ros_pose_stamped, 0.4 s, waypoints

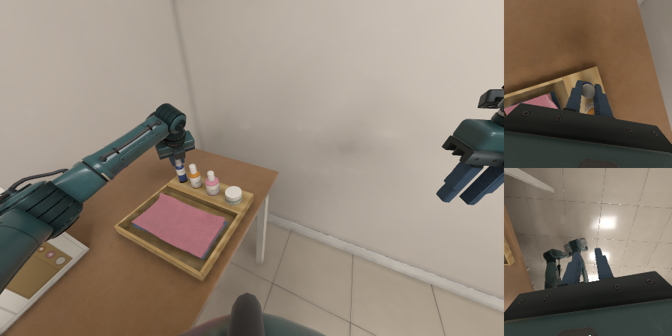R 321 -352 284, 0 1 -100, -18 -98 -1, 26. L 653 250 128, 36 24 -90, 55 -83 0, 21. Base. Camera 116 -2 504, 79 -2 -61, -2 -100 0
right_pose: {position: {x: 0.3212, y: -0.3517, z: 0.2839}, orientation: {x: -0.996, y: 0.088, z: -0.001, w: 0.004}}
right_gripper: {position: 0.0260}
left_pose: {position: {x: 0.6528, y: 0.2504, z: 0.1282}, orientation: {x: -0.933, y: -0.282, z: -0.214, w: 0.066}}
left_gripper: {position: 0.0208}
base: {forward: 0.0000, left: 0.0000, turn_left: 0.000}

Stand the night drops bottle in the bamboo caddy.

right_pose: {position: {x: 0.3212, y: -0.3517, z: 0.2843}, orientation: {x: -0.996, y: 0.088, z: -0.001, w: 0.004}}
left_pose: {position: {x: 0.6531, y: 0.2516, z: 0.0990}, orientation: {x: -0.933, y: -0.282, z: -0.214, w: 0.066}}
left_gripper: {position: 0.0000}
